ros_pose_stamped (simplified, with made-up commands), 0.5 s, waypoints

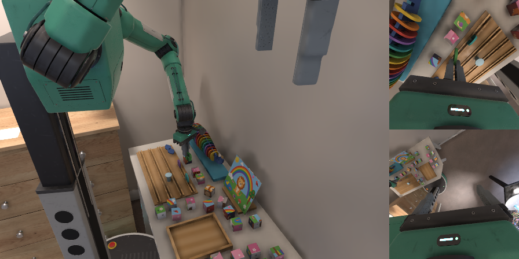R 420 -551 800, 0 0 -100, 0 -100 0, 110. L 352 213 124, 0 0 -100, -73 -68 0, 5. Base. Camera 292 -847 889, 8 85 -52, 99 -11 -2
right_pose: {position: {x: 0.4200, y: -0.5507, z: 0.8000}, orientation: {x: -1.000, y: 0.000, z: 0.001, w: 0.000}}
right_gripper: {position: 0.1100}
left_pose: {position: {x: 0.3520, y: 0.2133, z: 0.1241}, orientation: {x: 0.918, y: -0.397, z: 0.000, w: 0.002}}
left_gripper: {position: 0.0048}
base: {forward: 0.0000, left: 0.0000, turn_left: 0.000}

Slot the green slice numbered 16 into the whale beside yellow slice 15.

right_pose: {position: {x: 0.4203, y: -0.5509, z: 0.7998}, orientation: {x: -1.000, y: 0.000, z: 0.001, w: 0.000}}
left_pose: {position: {x: 0.4171, y: 0.2100, z: 0.1703}, orientation: {x: 0.993, y: -0.122, z: -0.002, w: 0.003}}
left_gripper: {position: 0.0000}
